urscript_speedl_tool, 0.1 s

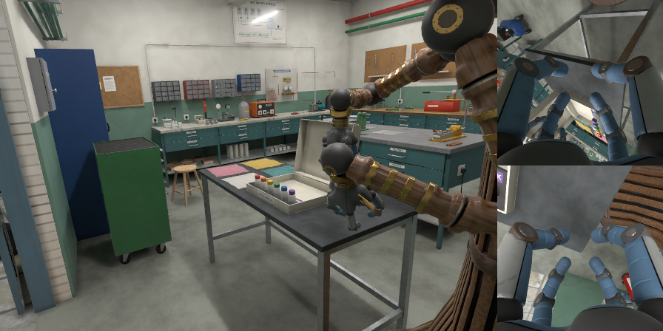R 344 343 1139, 0 100 0, 16 0 -99, 52, tips 0 -36 178, 36 0 179, 0 36 179, -36 0 179. L 326 405 872, 39 77 50, -29 62 -73, 56, tips 0 37 179, 38 0 179, 0 -38 179, -38 0 179. Base. Camera 590, -1 26 97, 100 5 0

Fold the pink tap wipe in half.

speedl(in_tool([0.000, 0.000, 0.000, 0.00, 0.00, 0.00]), a=5) # right
rq_move(187) # right
set_thumb([0.000, 0.000, 0.000]) # right
set_index([0.000, 0.000, 0.000]) # right
set_middle([0.000, 0.000, 0.000]) # right
set_ring([0.000, 0.000, 0.000]) # right
speedl(in_tool([-0.070, -0.112, 0.059, -0.03, -0.13, -0.16]), a=5) # left
rq_move(182) # left
set_thumb([0.000, 0.000, 0.000]) # left
set_index([0.000, 0.000, 0.000]) # left
set_middle([0.000, 0.000, 0.000]) # left
set_ring([0.000, 0.000, 0.000]) # left
set_base([0.000, 0.000, 0.00])
